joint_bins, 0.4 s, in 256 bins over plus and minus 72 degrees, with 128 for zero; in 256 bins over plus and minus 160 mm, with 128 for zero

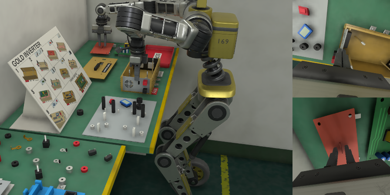R joints 82 37 -88 42 88 -83 -88, 584 -387 40, 1 0 -100, -100 -4 0, 23. L joints -66 147 58 133 93 -63 -90, 297 113 73, 0 0 -100, -4 -100 0, 1. Torso joints 367. Base. Camera 104 1457 710, 10 -87 -48, -99 -13 3

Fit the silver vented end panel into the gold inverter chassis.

128 128 128 128 128 128 128 53 129 129 127 128 129 129 128 32 127 128 128 128
